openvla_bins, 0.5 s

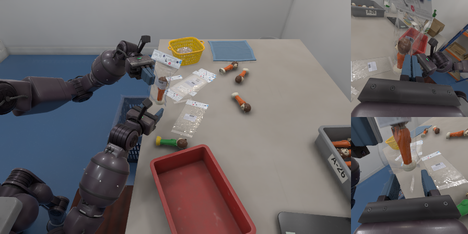R -83 -26 804, 44 -51 74, 87 46 -20, 52. L -88 -135 777, 56 69 -45, -79 29 -55, 2. Camera 655, -2 -71 -71

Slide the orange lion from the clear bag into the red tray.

140 116 145 127 132 124 142 128 128 128 128 128 128 0
